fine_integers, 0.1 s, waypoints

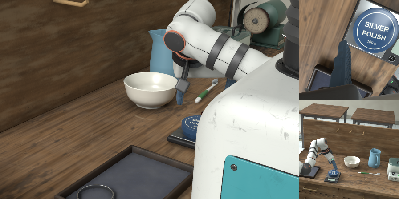R 429 -498 111, 23 -28 -93, -77 -64 0, 96. Camera -12 330 492, 50 -78 -38, -84 -55 3
42903,-49762,11131,26679,-12434,4891,9563

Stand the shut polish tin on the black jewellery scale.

42493,-49356,14201,26674,-12406,4860,9563
